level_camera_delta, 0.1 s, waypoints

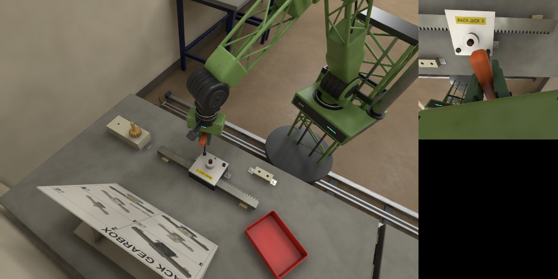R 12 635 452, 0 100 0, -96 0 26, 17. Base. Camera 763, 3 81 59, 100 -4 0

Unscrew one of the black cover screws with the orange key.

R500500500500474500483 B500500500
